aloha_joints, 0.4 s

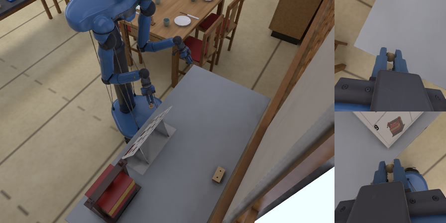R joints -19 -17 137 -23 -101 46, 376 -205 130, 39 -27 -88, -57 -82 0, 16. L joints 19 -18 135 1 -86 -2, 404 325 130, 51 16 -85, 29 -96 0, 16. Torso joints 697. Base. Camera 1070 -1031 1531, -32 48 -82, 83 55 0
[0.339, -0.307, 2.362, 0.022, -1.494, -0.037, 0.17, -0.325, -0.303, 2.384, -0.396, -1.757, 0.799, 0.17, 0.697, 0.000, 0.000, 0.000]

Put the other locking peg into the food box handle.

[0.334, -0.311, 2.367, 0.019, -1.495, -0.033, 0.00, -0.320, -0.307, 2.388, -0.394, -1.754, 0.796, 0.00, 0.697, -0.004, -0.004, -0.015]
